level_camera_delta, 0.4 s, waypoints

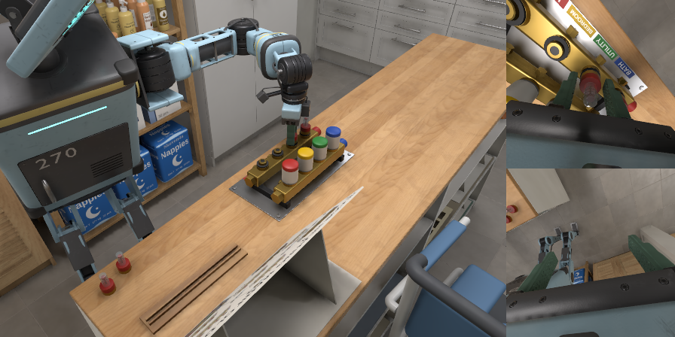R -647 418 370, 0 100 0, -80 0 -59, 110. L 91 668 919, 0 100 0, 21 0 98, 40. Base. Camera 763, -2 65 76, 100 3 0

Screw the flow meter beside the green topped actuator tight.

R500500500500500500500 L500500500500398500500 B500500500
